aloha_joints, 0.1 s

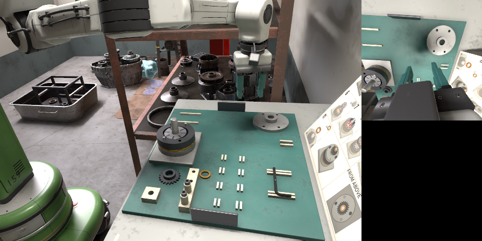R joints 28 99 -101 91 100 -80 -42, 916 92 151, -1 0 -100, 98 21 -1, 50. Torso joints 356. Base. Camera 893 -651 507, -22 83 -52, 97 21 -8
[0.496, 1.733, -1.756, 1.588, 1.741, -1.389, -0.726, 0.53, 0.356, 0.000, 0.000, 0.000]

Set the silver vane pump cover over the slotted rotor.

[0.309, 1.669, -1.789, 1.283, 1.729, -1.392, -0.689, 0.53, 0.357, 0.000, 0.000, 0.000]
